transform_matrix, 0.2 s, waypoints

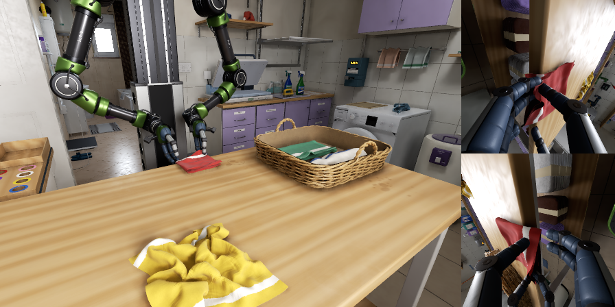R 289 -68 889, 70 14 -70, -70 0 -71, 26, tips 0 -22 145, 12 21 146, -12 21 146. L 314 49 897, 69 -17 -70, 71 -3 71, 0, tips 0 8 146, 12 -4 147, -12 -4 148. Base. Camera 1190 -361 1263, -79 49 -36, 53 85 0
right matrix: 0.097 -0.702 0.705 0.289 -0.990 0.001 0.138 -0.068 -0.098 -0.712 -0.696 0.889; gripper: 0.026; thumb: 0.000 -0.022 0.145; index: 0.012 0.021 0.146; middle: -0.012 0.021 0.146
left matrix: 0.143 0.706 0.693 0.314 0.985 -0.032 -0.171 0.049 -0.099 0.707 -0.700 0.897; gripper: 0.000; thumb: 0.000 0.008 0.146; index: 0.012 -0.004 0.147; middle: -0.012 -0.004 0.148
base: 0.000 0.000 0.000

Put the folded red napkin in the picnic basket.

right matrix: 0.098 -0.698 0.709 0.289 -0.990 0.002 0.138 -0.068 -0.098 -0.716 -0.691 0.890; middle: -0.012 0.020 0.146
left matrix: 0.164 0.706 0.689 0.316 0.981 -0.047 -0.186 0.054 -0.099 0.707 -0.700 0.895; thumb: 0.000 -0.010 0.137; index: 0.012 0.010 0.141; middle: -0.012 0.011 0.141
base: 0.000 -0.001 0.000
